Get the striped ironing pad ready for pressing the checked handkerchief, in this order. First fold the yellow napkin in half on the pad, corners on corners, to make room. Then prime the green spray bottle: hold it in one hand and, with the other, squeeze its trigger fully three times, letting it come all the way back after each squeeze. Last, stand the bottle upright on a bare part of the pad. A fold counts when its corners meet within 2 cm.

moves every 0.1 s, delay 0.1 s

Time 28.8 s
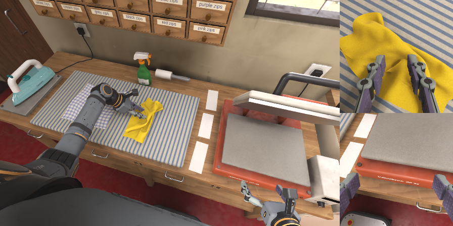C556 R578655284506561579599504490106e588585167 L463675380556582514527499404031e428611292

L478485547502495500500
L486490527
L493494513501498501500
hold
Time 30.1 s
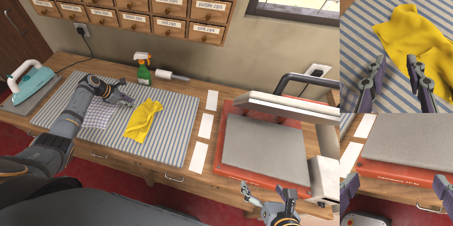C556 R578655284505561579599504490106e587584167 L450672382555580523537501407037e416609286

L474495426499497500500
L479494429498499501500
L486495441497500502500
L492496456497501502500
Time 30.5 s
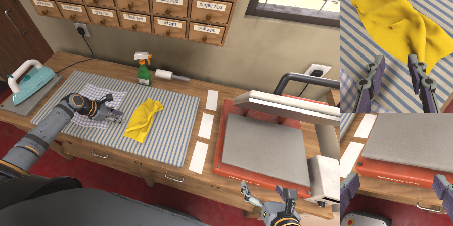C556 R578655284506561579599504490106e588585168 L441671359553581526541502409037e395598267

L497497473
hold
hold
hold
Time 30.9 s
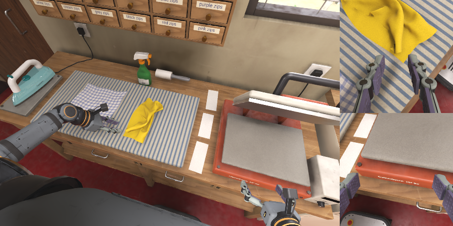C556 R578655284506561579599504490106e588585168 L440670350552582524540501408037e390592265

hold
L503504501500500500503
L507511503500500500507
L513519506
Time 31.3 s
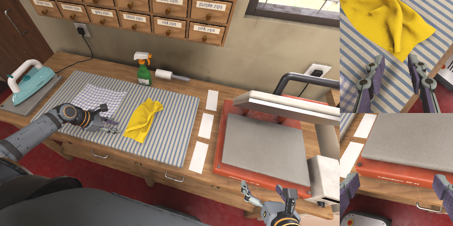C556 R578655284506561579599504490106e588585167 L440671351552582523540501408037e392595265

L517524508499501500500
L518524508
L517522506
L513518504500500500500
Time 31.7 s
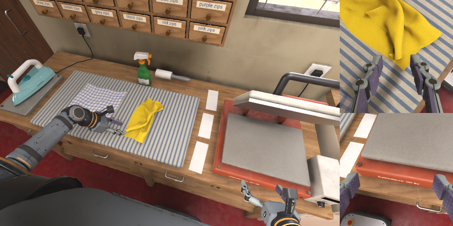C556 R578655284506561579599504490106e588585167 L445679353553582522539500408044e402606266

L510513503
L505508501
hold
hold
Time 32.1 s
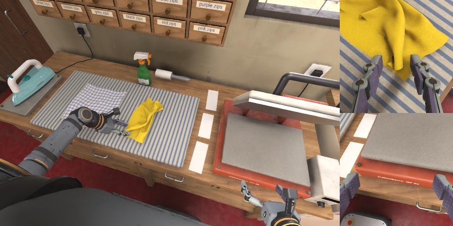C556 R578655284506561579599504490106e588585167 L448683354553582522539499408044e406609266

hold
L500499499500500500460
L501499499500500500460
L501499499500500500460
L500499500500500500460
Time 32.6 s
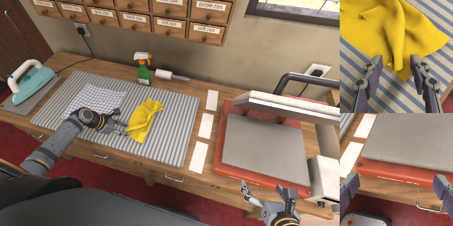C556 R578655284506561579599504490106e588585167 L448684354553582522539500408038e407609266

L500499500500500500468
hold
L500499499
hold
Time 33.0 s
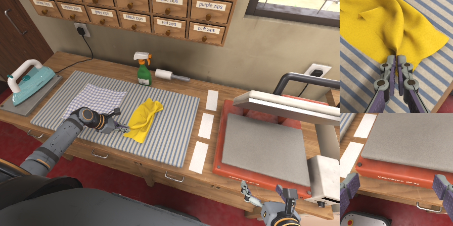C556 R578655284506561579599504490106e588585167 L448684355553582522539499408002e407609266

L500498499
L501493498
L504487497
L507477495
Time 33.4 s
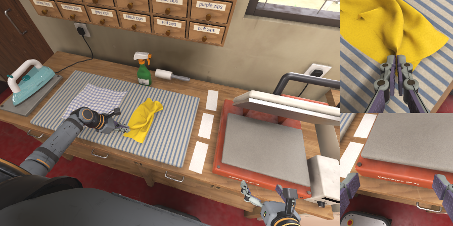C556 R578655284506561579599504490106e588585167 L448683354553582522539500408002e406609266

L511469492
L516463490
L522460487
L529460485
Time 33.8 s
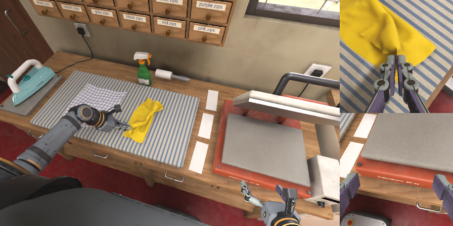C556 R578655284506561579599504490106e588585167 L452673352552582522539500408002e400604264

L535462483
L541468479
L545476476
L547485474
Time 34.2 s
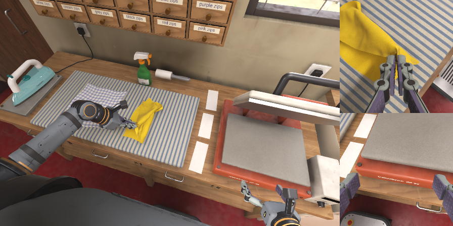C556 R578655284506561579599504490106e588585167 L464661346552582522539500408002e399603261

L548493473
L547502472
L545511471
L541518472
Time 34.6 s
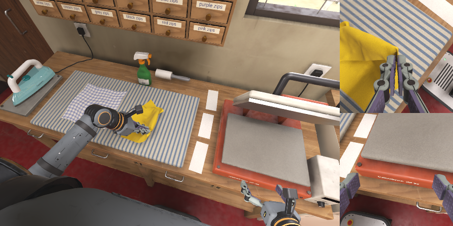C556 R578655284506561579599504490106e588585167 L479660338553582522539500408002e415615251

L536522474
L531525477
L526526479
L520522483
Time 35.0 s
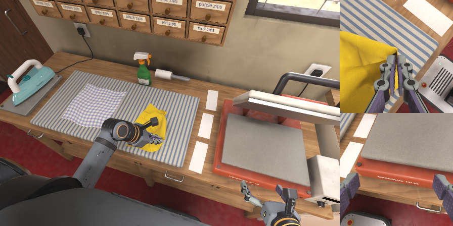C556 R578655284506561579599504490106e587585168 L491667330553582522539500408002e435621240

L514516488
L508509493
hold
hold
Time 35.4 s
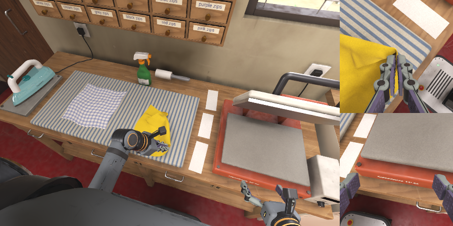C556 R578655284506561579599504490106e587585168 L496673326553582522539500408002e442621236

hold
hold
L496494499500498500500
L491489499500495500500
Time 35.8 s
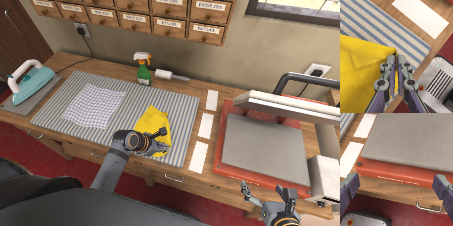C556 R578655284506561579599504490106e587585168 L496673325553582522539499408002e442621236

L482482499500492500500
L473478500500488500500
L465482502500486500500
L460490503500484500500
